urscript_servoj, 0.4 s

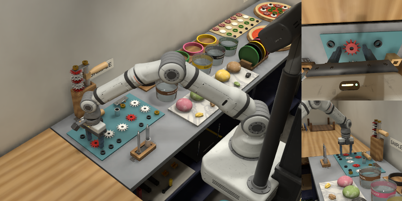R joints -38 52 74 0 55 -55, 580 404 26, -1 0 -100, 100 5 -1, 64. Torso joints 524. Base. Camera -379 1094 1190, 53 -57 -63, -74 -68 0
servoj([-0.6589, 0.9004, 1.2902, 0.0030, 0.9583, -0.9642])
rq_move(107)
set_torso([0.524])
set_base([0.000, 0.000, 0.0000])

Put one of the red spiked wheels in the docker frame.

servoj([-0.6588, 0.9080, 1.2932, 0.0027, 0.9463, -0.9639])
rq_move(134)
